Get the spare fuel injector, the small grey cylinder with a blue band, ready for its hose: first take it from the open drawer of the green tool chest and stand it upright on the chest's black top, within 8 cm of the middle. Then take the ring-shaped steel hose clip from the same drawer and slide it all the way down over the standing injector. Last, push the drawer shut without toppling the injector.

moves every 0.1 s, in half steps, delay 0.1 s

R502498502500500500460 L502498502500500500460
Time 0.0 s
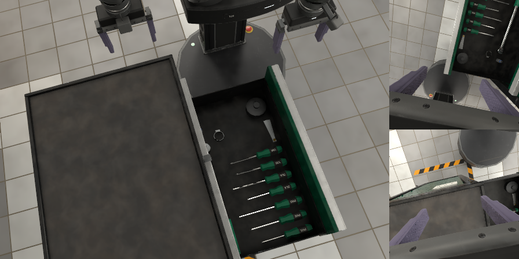C570 R445715395500600500596500527110e469636476 L558714391500600500404500473110e576640474

R510504501502496502460 L508508501497500504460
R525512497503490504460 L518520500497500508460
R545520494505480507500 L530540500494500513500
R560530488507474511460 L543558498489500519500
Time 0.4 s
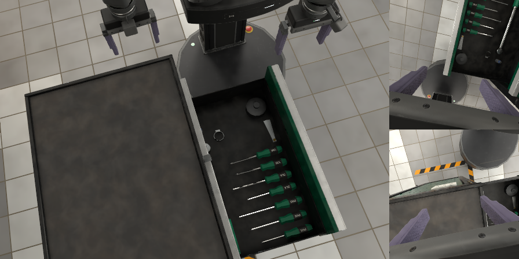C570 R448717395498600502595501533103e469636475 L560718391496600499404496473107e577640474

R566536487506470513460 L551570495487500522460
R569538485506468513460 L553576493486500526460
R567540485509468511460 L549580493486500526460
R567540485509470511467 L547582492486500526460
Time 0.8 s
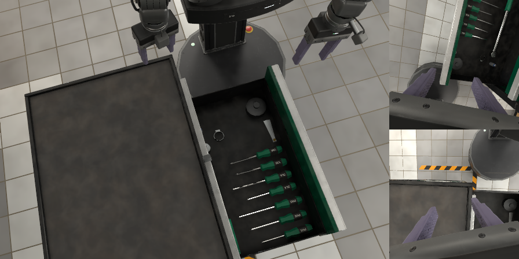C570 R464726391486599507582508556063e463637467 L572736389476596489407474475067e589640476

R565542485508470513500 L544584490486500526460
R563546482506468513500 L540584487486500526460
R559548482507468511500 L536584487487500524460
R557548483509470511500 L532584486489500525460
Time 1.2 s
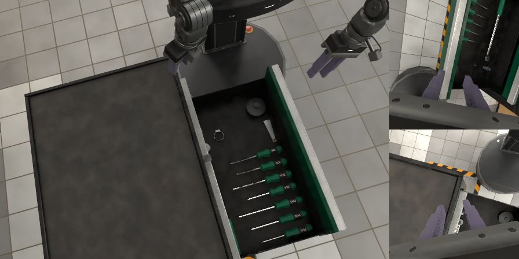C570 R478736386474596508565511575039e454644450 L581755386458589480414454478031e598646468

R555548481509472511500e508536412 L524586483486500526500
R553554479507470511500e538526424 L521590481486498526500
R551556479506468513500e548526430 L517588480489498523500
R545558480508468513500e550532430 L509584479490500517500
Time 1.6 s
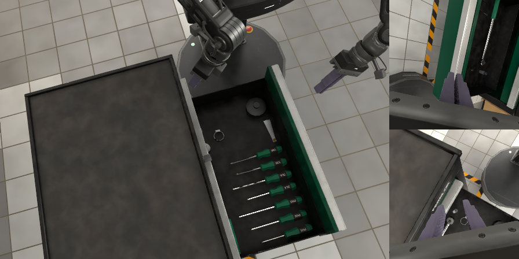C570 R489747382465593508548511587039e457650436 L586773383444579473423439481000e607655458

R541562477509468511500e555534437 L502572482493500509500
R537566477507468511500e560534444 L498552486
R531568476507468511500e563534450 L497528492
R524570475507468511500e568534457 L498510498
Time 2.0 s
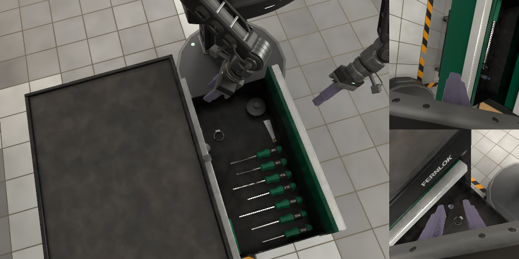C570 R498761377454589504525508597039e469657421 L587787379440574471427434484000e614669449

R517572476507470511500e569536465
R511574477507470511500e569538471
R503580476507470511500e568538475
R493588477505472509500e560544474
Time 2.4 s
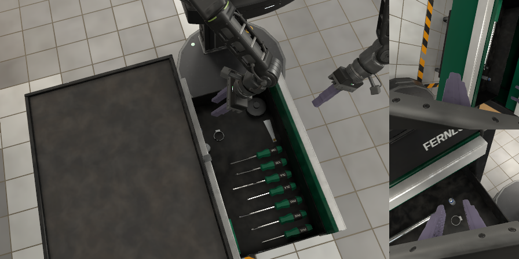C570 R501780371445583498499502600039e488667412 L587788379440574470427434484000e614670449

R479590479503480506500e538550473
R468586486
R465570491
R470548498
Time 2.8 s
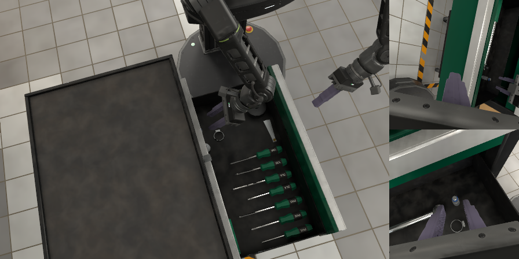C570 R496797367442582494490500600039e494676407 L587788378440574470427434484000e614670449

R480526501
hold
hold
R500498500
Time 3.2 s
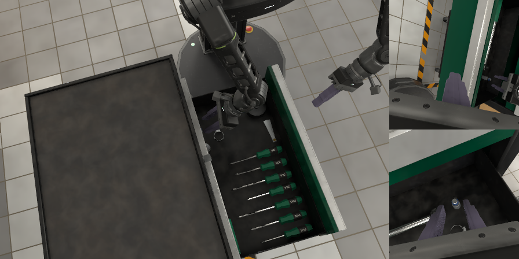C570 R493802367443582494490500600039e493679405 L587788379440574470427434484000e614670449

hold
hold
hold
R499498504 L498496502
hold
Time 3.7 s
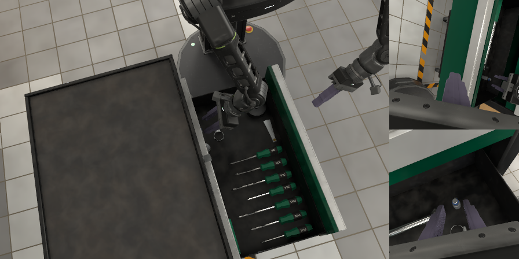C570 R493802367443582494490500600039e493679405 L587787378440574470427434484000e614670449

hold
R498498502
hold
R498500502
R492510501
R482522500
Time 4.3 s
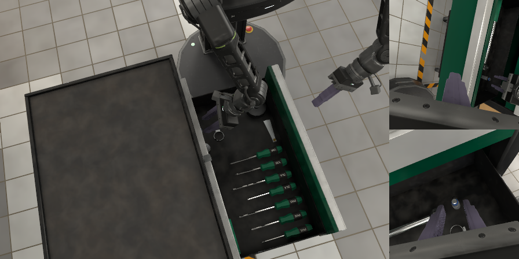C570 R492803367443582494490500600039e493680405 L587787379440574470427434484000e614669449

R474532499
R472538500
R478532501
R484520500
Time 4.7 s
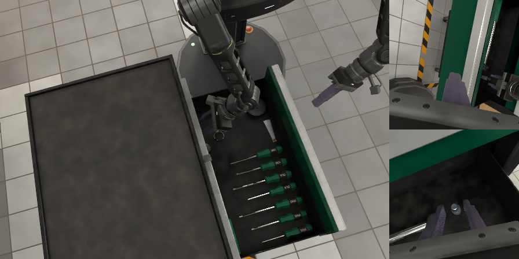C570 R487810367443582494490500600039e492683403 L587787378440574470427434484000e614670449

R492508501
R498502500
hold
hold
R500498502500500500462
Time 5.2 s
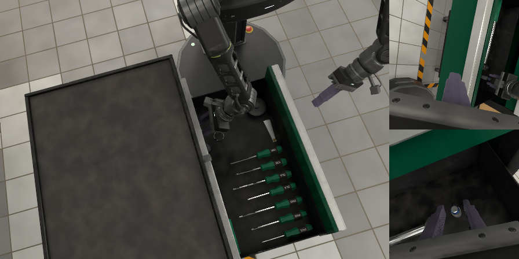C570 R486812366443582494490500600039e492685403 L587787379440574470427434484000e614669449

hold
hold
hold
hold
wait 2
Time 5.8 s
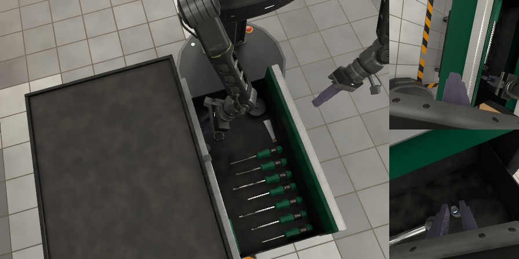C570 R486812366443582494490500600018e492685403 L587787379440574470427434484000e614670449

hold
hold
hold
R500478502
R500454502
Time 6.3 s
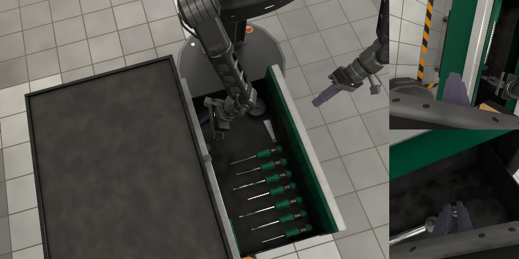C570 R486811366443582494490500600013e492685403 L587787378440574470427434484000e614670449

R504428501
R508406499
R518396500500498500500
R529394498
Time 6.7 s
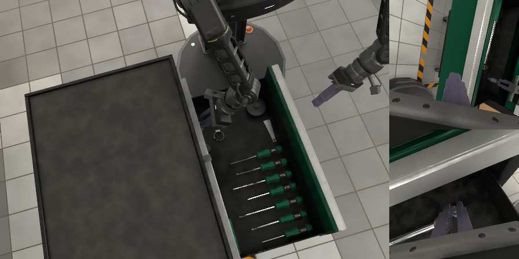C570 R488791366444582493489501599013e488670409 L586787379440574471427434484000e614670449

R537396495502496502500
R543400494502494502500
R547402492500492502500e523460537
R549402493500492500500e538458546
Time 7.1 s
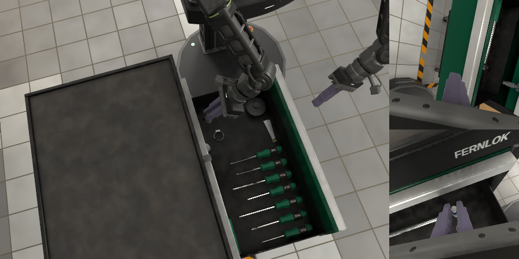C570 R496772365444582491485500599013e488663415 L587787378440574471427434484000e614670449

R546400490500492500500e540462546
R538398485500492502500e535468543
R527396477500492502500e531474539
R512398469500492500500e525480536
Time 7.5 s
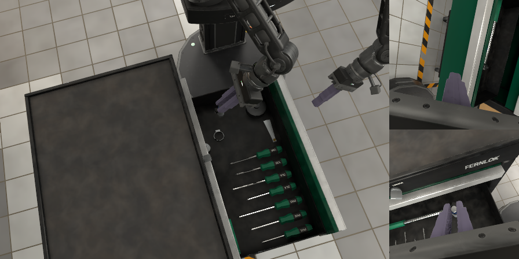C570 R506750362444582488479500598013e495654425 L587787379440574471427434484000e614669449

R491402458500492500500e518484529
R470412450500490502500e513490520
R445430444500490502500e509494511
R427448440498492500500e505500505
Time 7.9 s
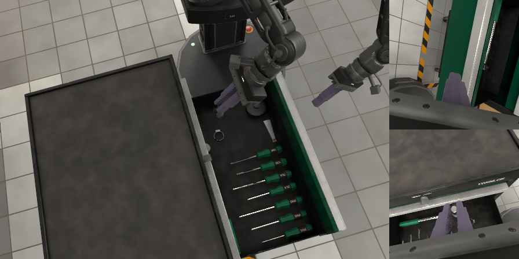C570 R501728350445582484471500596013e499650433 L587787379440574470427434484000e614670449

R417464440498492500500e495502495
R411476442498490502500e480506483
R405486443500490502500e471508476
R403494444500492500500
